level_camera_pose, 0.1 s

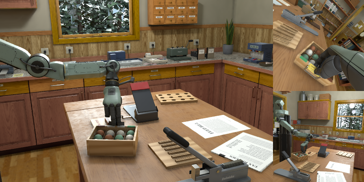R -104 481 1171, 1 100 -3, -2 -3 -100, 0, tips 19 47 149, 31 65 150, 8 63 150, -14 52 67. Base. Camera 574, -1 27 96, 100 2 0
R474620543501600497498497400000t500500500i500500500m500500500r500500500 B500500500

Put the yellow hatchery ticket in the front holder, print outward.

Ri500501500m500501500
